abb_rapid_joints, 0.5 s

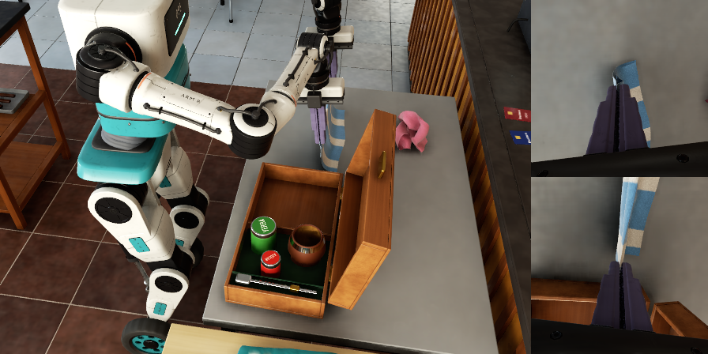R joints 76 14 -80 89 68 -94 -12, 488 -20 109, 14 -2 -99, 98 -10 15, 2. L joints 106 43 -121 98 -87 64 137, 514 237 110, 14 -1 -99, 98 -10 14, 2. Torso joints 388. Base. Camera 451 -1074 973, -7 72 -69, 99 10 0
T_ROB_R: MoveAbsJ [75.7,14.1,-80.4,89.4,67.8,-94.2,-11.7], vmax, fine, tool0;
T_ROB_R: g_MoveTo 1.9;
T_ROB_L: MoveAbsJ [106.3,43.4,-120.9,98.1,-87.1,63.8,136.6], vmax, fine, tool0;
T_ROB_L: g_MoveTo 1.9;
Set_torso [387.7];
Set_base [0.0,0.0,0.0];

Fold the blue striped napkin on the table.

T_ROB_R: MoveAbsJ [68.8,15.5,-91.6,108.7,50.1,-92.8,8.8], vmax, fine, tool0;
T_ROB_R: g_MoveTo 0.0;
T_ROB_L: MoveAbsJ [93.8,58.2,-119.0,121.7,-121.0,59.0,158.3], vmax, fine, tool0;
T_ROB_L: g_MoveTo 0.0;
Set_torso [386.6];
